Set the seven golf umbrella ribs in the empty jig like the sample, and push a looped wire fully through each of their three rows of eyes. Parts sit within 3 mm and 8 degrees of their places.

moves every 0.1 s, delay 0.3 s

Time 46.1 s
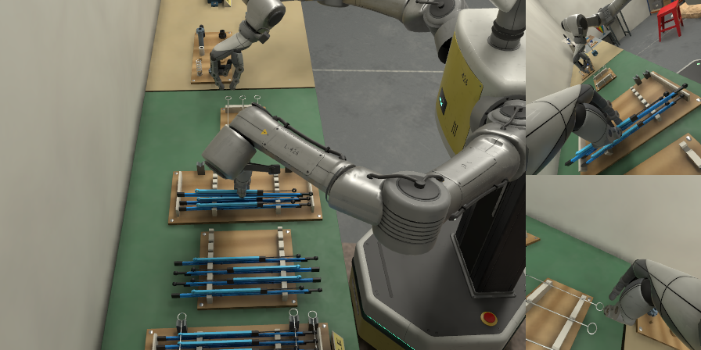C545 R477736571499598479400500503004t516536634i517565636m507547580r489543572e557705647 L489729468500600500500500400001t517459634i526442635m506442635r489454560e558667395

Lt499491497i498506497
Lt499491497
Lt499491497
Lt499491497i499506498
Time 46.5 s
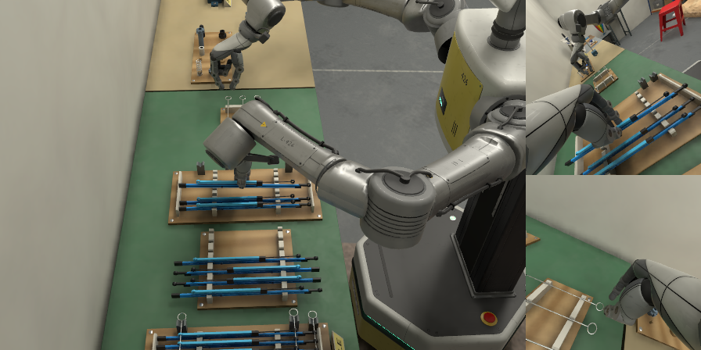C545 R477736571499598479400500503004t516536634i517565636m507547580r489543572e557705647 L489732476500600500500500400001t517459634i526442635m506442635r489454560e554668398

L501503499502499500500t499491497
L501509499505498501500t499491497
L501513498506497501500t499491497e502510495
L501513499t499491497
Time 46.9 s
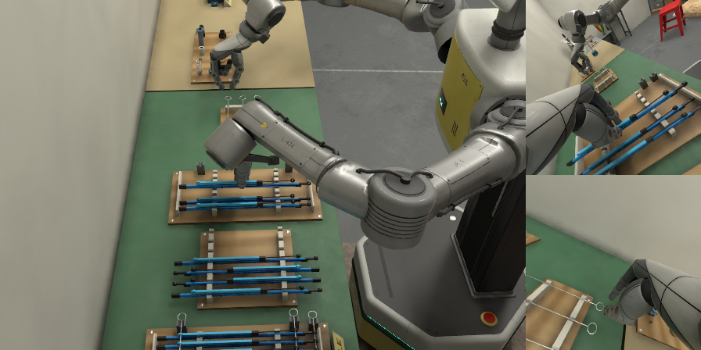C545 R477736571499598479400500503004t516536634i517565636m507547580r489543572e557705648 L489732476500600500500500400001t517459634i525442635m506442635r489454560e554668398

L501509500t499491497
L501505500t499491497
L501503500t499491498
Lt499491498
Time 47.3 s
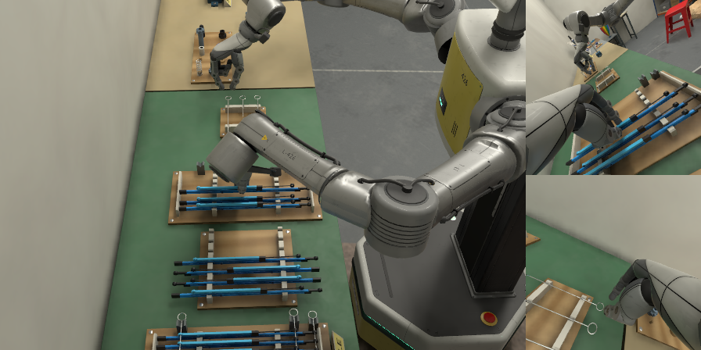C545 R477736571499598479400500503004t516536634i517565636m507547580r489543572e557705648 L489736475499600506503506400001t517459634i526442635m506442635r489454560e556671396

L501501500t499495498i499503499m500502499
L501501500t500500499i500499500m500499500
hold
Lt500501500m500499500
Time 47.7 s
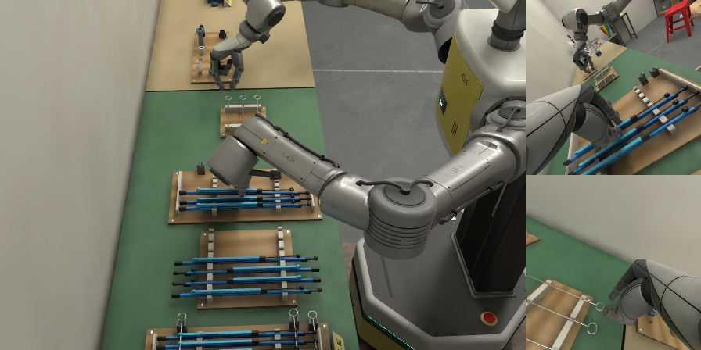C545 R477736571499598479400500503004t516536634i517565636m507547580r489543572e557705648 L489738476499600506503506400001t517459634i526442635m506442635r489454560e555672396

L501500500t500502500i500499500m500499500
L501499501m500499500
Lt499504501i500497500m500497500
L501498501t499504501i500498500m500498500
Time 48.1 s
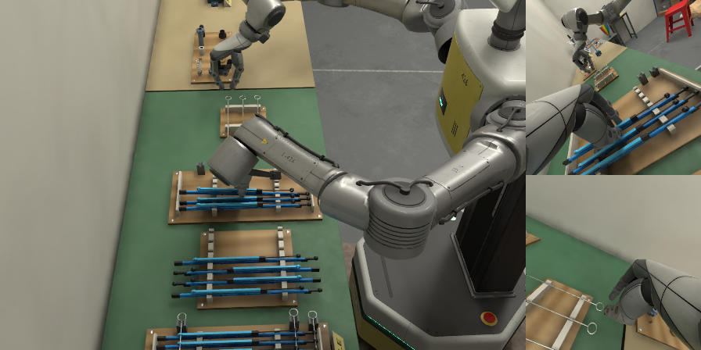C545 R477736571499598479400500503004t516536634i517565636m507547580r489543572e557705648 L489738476499600506503506400003t517459633i526440635m506440635r489454560e555672396

L501496501t499504501
L501495500t499504500
L501491500
L501487500t500500499m500499500r500500501
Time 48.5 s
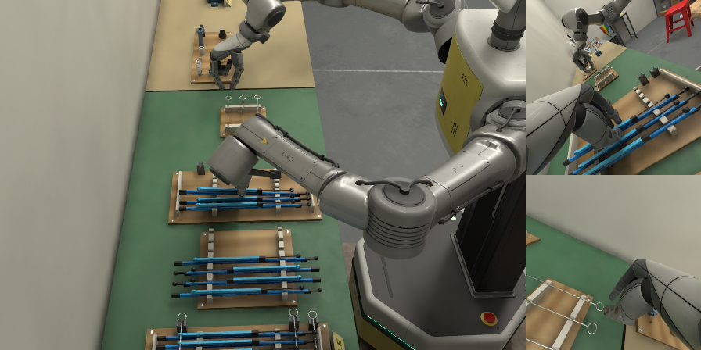C545 R477736571499598479400500503004t516536634i517565636m507547580r489543572e557705647 L489738476499600506503506400007t517461634i526438635m506438635r489454560e555672396

L501485496t500499500i500498500m500498500r500501504
L501487487i500497500r500501506
L502490476499501500500r500501506e508496493
L502493465m500499500r500501506e511497490
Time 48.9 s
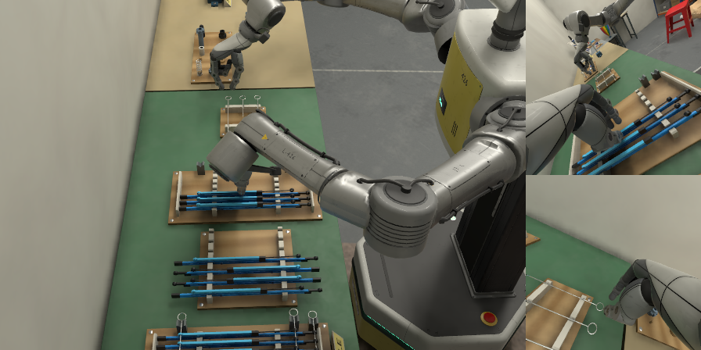C545 R477736571499598479400500503004t516536634i517565636m507547580r489543572e557705647 L489735476499600506503506400011t516465634i526438635m506438635r489454560e555671396

L502494457498501500500r500502505
L503496452498501499500
L503498450498501499500
L502499449498501499500r500500501e513503489
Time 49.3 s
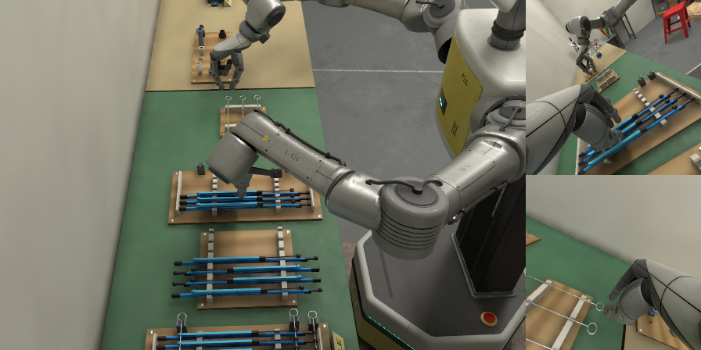C545 R477736571499598479400500503004t516536634i517565636m507547580r489543572e557705648 L489731470499600505502505400012t516464634i526435635m506436635r489455567e559669393

L502501451498501500500e510499492
L503502454498501500500e509500493
L503504461498501499500
L502506470
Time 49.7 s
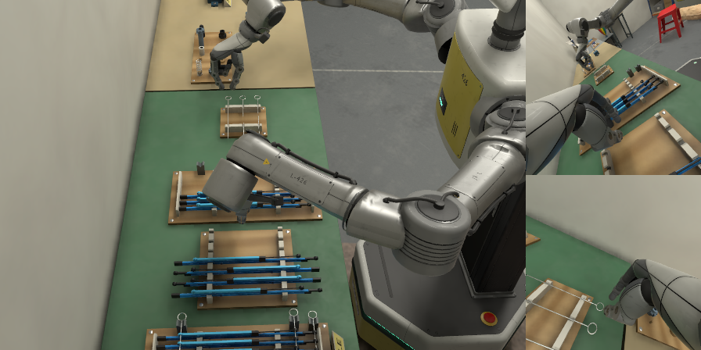C545 R477736571499598479400500503004t516536634i517565636m507547580r489543572e557705648 L490730447500600503501503400012t516464634i526435635m506435635r489457571e566670387

L501505481498500500500
L501503492
hold
hold
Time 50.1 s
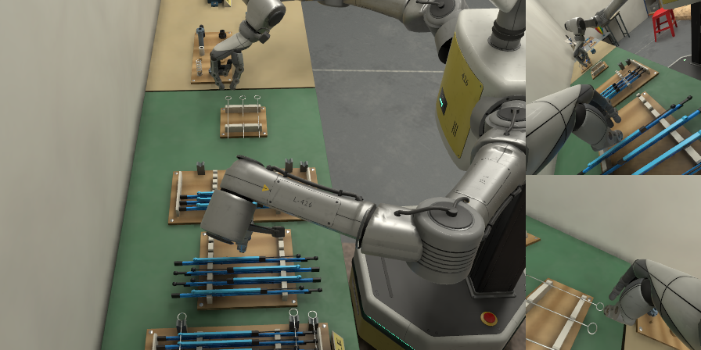C545 R477736571499598479400500503004t516536634i517565636m507547580r489543572e557705648 L490732431500600501499501400012t516464634i526435635m506435635r489457571e570670384

hold
L501506501
L501514502
L501516501
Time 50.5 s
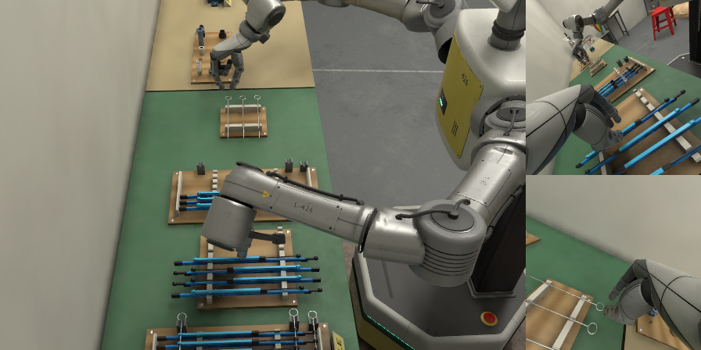C545 R477736571499598479400500503004t516536634i517565636m507547580r489543572e557705647 L490733429500600500500500400012t516464634i526435635m506435635r489457571e570671383

L501511500
L502506500
L501503501i500502500m500501500
L501501500t500497500i500505500m500504500
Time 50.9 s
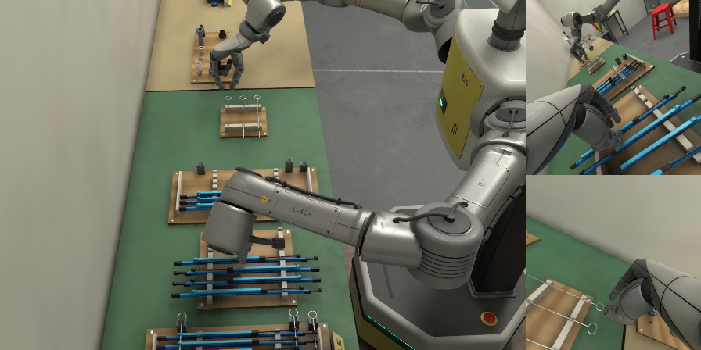C545 R477736571499598479400500503004t516536634i517565636m507547580r489543572e557705647 L490738429500600500500500400012t516464634i526435635m506435635r489457571e570673383

hold
L501499499t500497501i500505500m500504501
Lt500497501i500505500m500504501
Lt501496500i500505500m500505500
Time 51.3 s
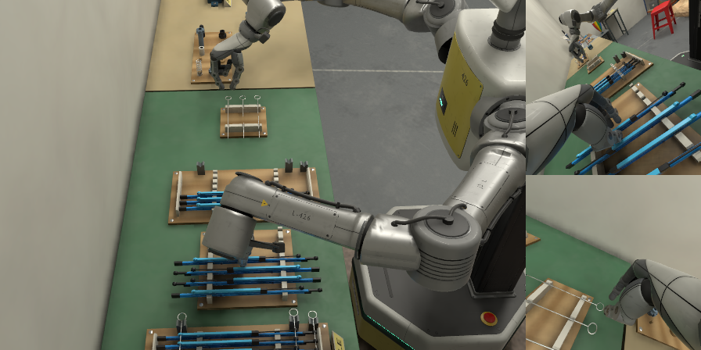C545 R477736571499598479400500503004t516536634i517565636m507547580r489543572e557705647 L490740429500600500499500400012t516464634i526436635m506436635r489457571e569674383

Li499501500m500505500
L501495500t501495498i499503498m500502498r500500499
L501491500t501491497i498505498m500503498r500500497
L501485500t501487496i498507498m500504497
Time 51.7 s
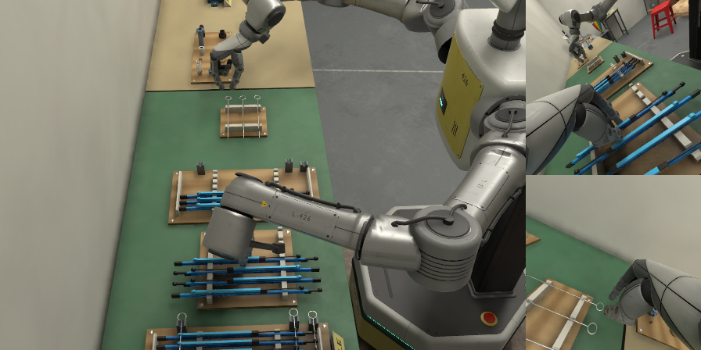C545 R477736571499598479400500503004t516536634i517565636m507547580r489543572e557705648 L490740429500600500500500400002t517460635i526442636m506442636r489457571e570674383

L501481500t501488496r500500497
L501478500t501488496i499507497m500505497r500500497e498491503
L501479502t501489496r500500497e497490504
L501483510t501489496r500500497
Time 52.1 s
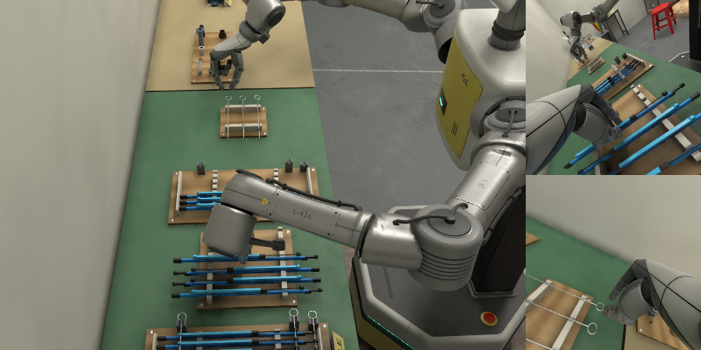C545 R477736571499598479400500503004t516536634i517565636m507547580r489543572e557705647 L490737429500600500500500400001t517459634i526442636m507442635r489457569e570673383

L501489520t501489497r500499497
L500493533t501489497m499505498r500499497
L499496542t501488497r500499497
L499498550t501488496r500499498e483498514
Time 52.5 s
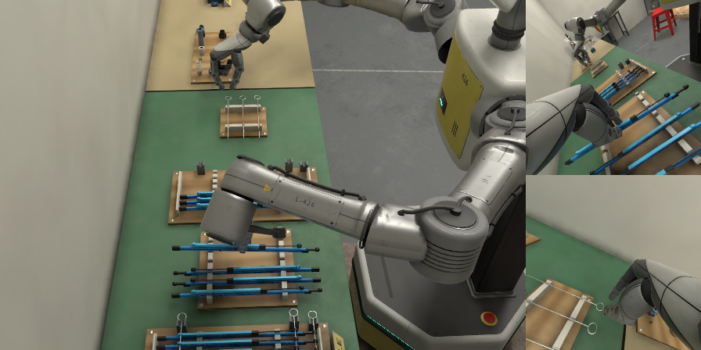C545 R477736571499598479400500503004t516536634i517565636m507547580r489543572e557705647 L490729430500600500500500400000t517459634i526443635m507442635r489457565e570669384

L499500554t501489496e480497517
L499501556t501489496r500499499e479498519
L499502555t501489496r500498499e477500521
L499504551t501489496e478501521
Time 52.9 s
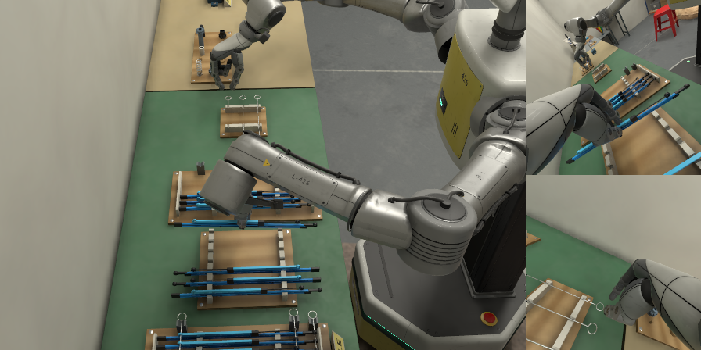C545 R477736571499598479400500504004t516536634i517565636m507547580r489543572e557705647 L490727446500600500500500400000t517459635i526442635m507442635r489455562e566668387

L500505546t501489496e480502520
L500507537t501489496e483503518
L501508527t501489496
L501505514t501489497
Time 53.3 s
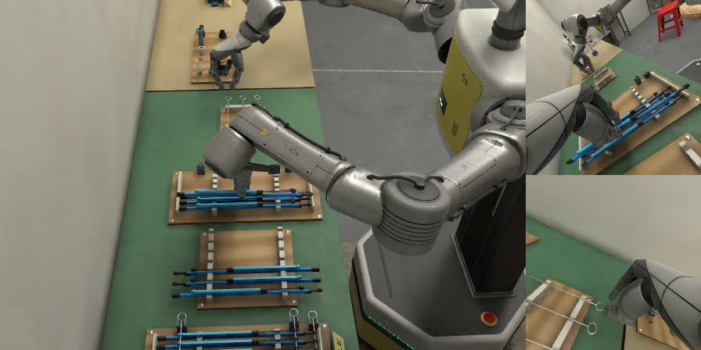C545 R477736571499598479400500503004t516536634i517565636m507547580r489543572e557705647 L489729468500600499499499400000t517459634i526442635m507442635r489453560e557667395

Lt501489497
Lt501489496
L501499499t501489496
Lt501489496
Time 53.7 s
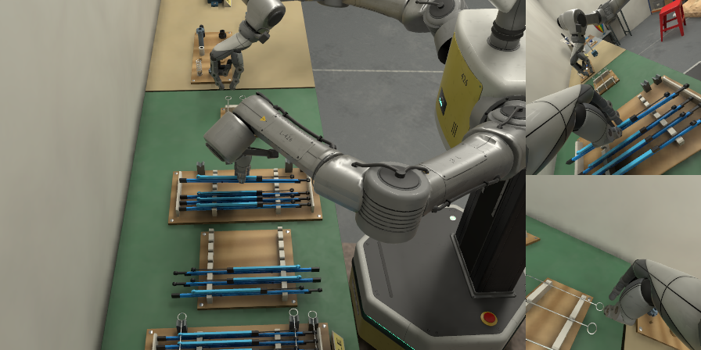C545 R477736571499598479400500503004t516536634i517565636m507547580r489543572e557705647 L489732480500600500499500400000t517459634i526442635m507442635r489453560e552667401

Lt500489496
L501503500502499500500t500489496
L501509499505496500500t500489497
L501513499505495500500t500489497
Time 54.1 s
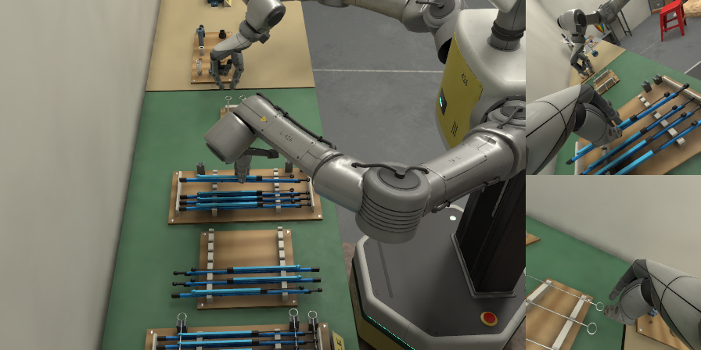C545 R477736571499598479400500503004t516536634i517565636m507547580r489543572e557705648 L489732480500600500500500400000t517459634i526442635m507442635r489453560e553668401

L501512499503497501500t500489496
L501509500t500488496
L501506500t500489496
L501503499t500489496
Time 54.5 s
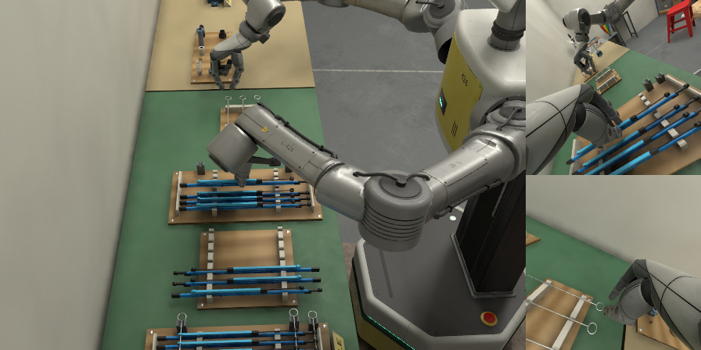C545 R477736571499598479400500503004t516536634i517565636m507547580r489543572e557705648 L489736480500600505504505400000t517459634i526443635m507442635r489453560e553670399

L501501499t500489496
L501501500t500494499i499503499m500503499
Lt500500501i500501500m500501500
L501501501t500501500i500499500m500499500
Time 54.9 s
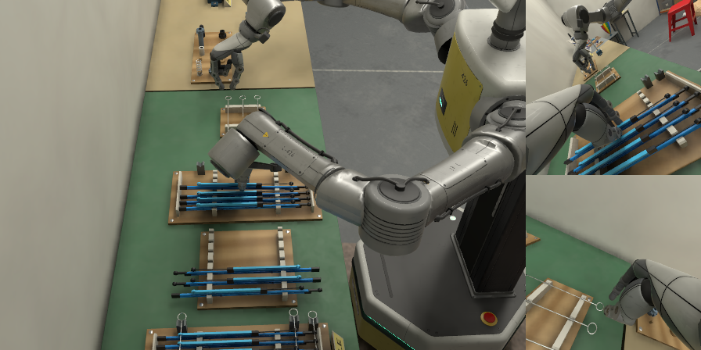C545 R477736571499598479400500503004t516536634i517565636m507547580r489543572e557705648 L489738480499600505504505400000t517459634i526443635m507442635r489453560e554672398

hold
L501500500t500501499i500499499m500499499
Lt500502500i500499500m500499500
L501498500t499506500i500495500m500495500
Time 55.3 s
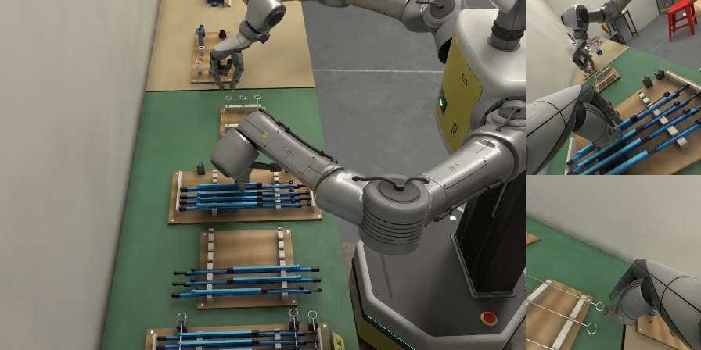C545 R477736571499598479400500503004t516536634i517565636m507547580r489543572e557705648 L489739480499600505504505400003t517460635i526441636m507441636r489453560e553672398

L501497501t499507500i499494500m500495500r500502505
L501495501t499508501i499496500
L501494500t499507501r500501506
L501491499t499505501r500501506
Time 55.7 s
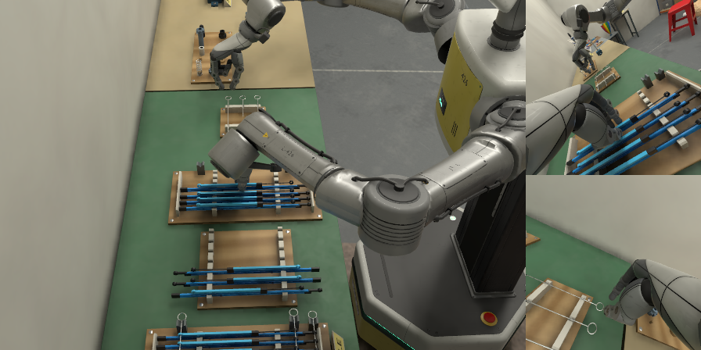C545 R477736571499598479400500503004t516536634i517565636m507547580r489543572e557705647 L489739481499600505504505400007t517461633i526438635m507438636r489453560e553672398

L501487500t499504501e498495503
L501486498500496500500t500501501r500501504e502491500
L502489493500490500500t501497500e507489495
L503493487500481500500t501495500e515485489
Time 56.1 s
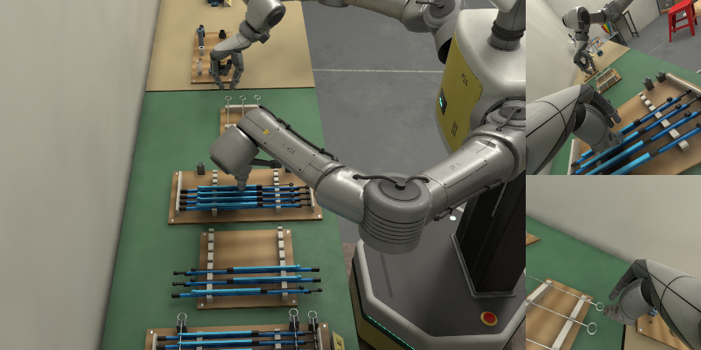C545 R477736571499598479400500503004t516536634i517565636m507547580r489543572e557705648 L489736481499600505504505400016t516468634i525435635m507435635r489456569e553671398

L502495481500473500500e521479486
L503496477499466500500
L504496474499461500500
L505496474499459500500
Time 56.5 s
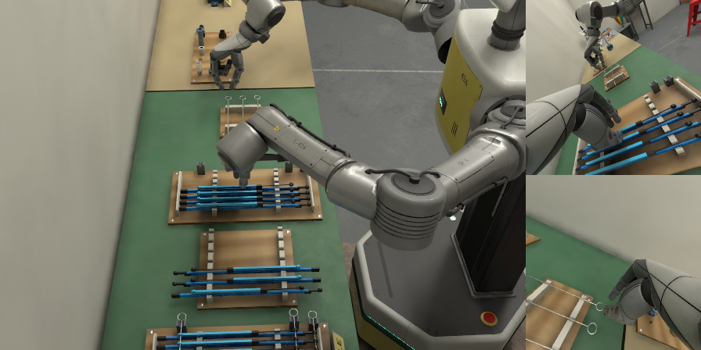C545 R477736571499598479400500503004t516536634i517565636m507547580r489543572e557705648 L489732477498600505523505403014t516465635i525435635m507435635r489456571e557666396

L505497474500459500500
L504498474500459500500
L503499473500458500500
L502498474500458500500
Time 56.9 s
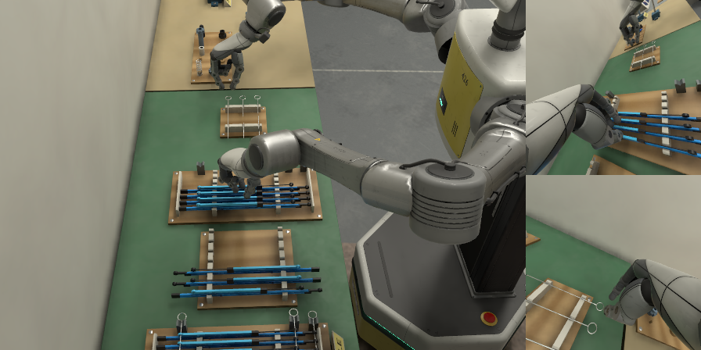C545 R477736571499598479400500503004t516536634i517565636m507547580r489543572e557705648 L490731467497600502570503429012t516464635i525435635m507435635r489456571e569655390

L502498474500458500500
L503498474500459500500
L503499473499458499500e491498506
L503500473499458499500e486496511
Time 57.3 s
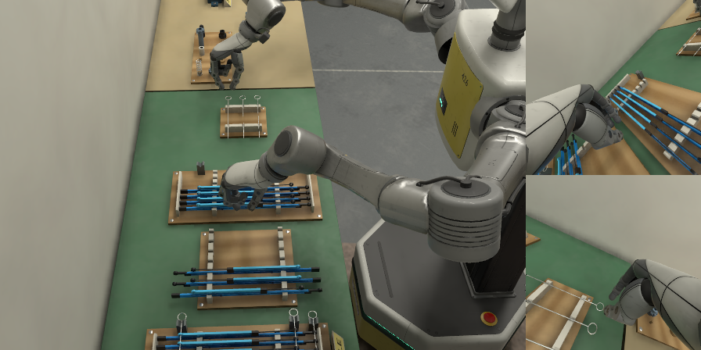C545 R477736571499598479400500503004t516536634i517565636m507547580r489543572e557705647 L491730456497600501598503479012t516464635i525435635m507435635r489456571e574658384

L502500473499458499500e484495513
L503501473499458498500e483496514
L503500473500459498500e482496516
L503501473500459498500
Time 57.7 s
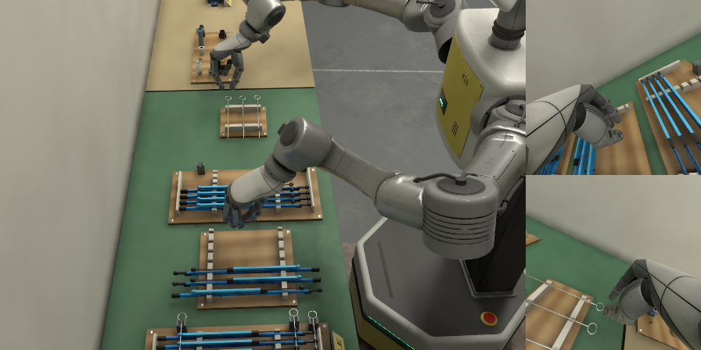C545 R477736571499598479400500503004t516536634i517565636m507547580r489543572e557705647 L492730445497600500593502537012t516464635i525435635m507435635r489456571e573658385

L503502473499458499500
L503502474499459499500
L503502476500462498500
L503503479500468498500e487501511
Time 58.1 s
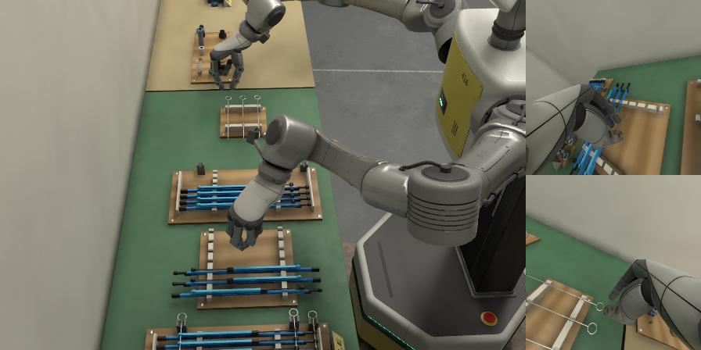C545 R477736571499598479400500503004t516536634i517565636m507547580r489543572e557705647 L492731435499600501563500578012t516464635i525435635m507435635r489456571e568656390

L503504484500475499500e489501510
L503503490499484499500
L502502496499493499500
L501500500500498500500
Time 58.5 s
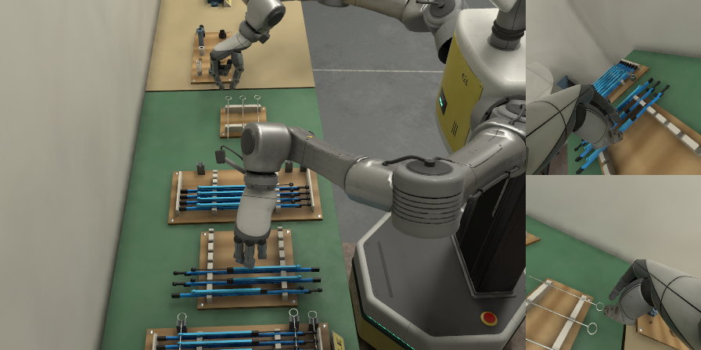C545 R477736571499598479400500503004t516536634i517565636m507547580r489543572e557705647 L493732424499600500511500599012t516464635i525435635m507435635r489456571e563657394

hold
L501499500500500500500
L501504500
L501511500
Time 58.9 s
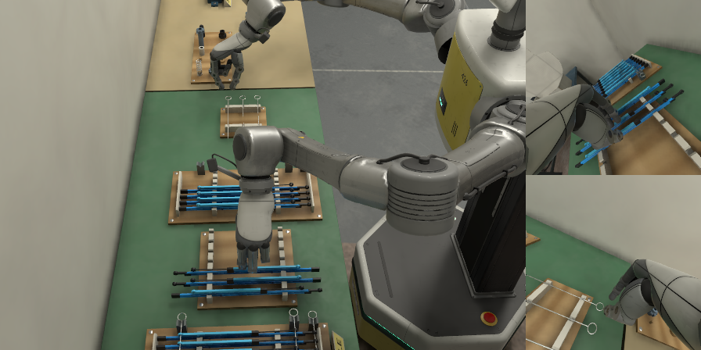C545 R477736571499598479400500503004t516536634i517565636m507547580r489543572e557705647 L493733422500600500501500600012t516464635i525435635m507435635r489456571e561657395

L501515500
L501513500
L501508500
L501505500
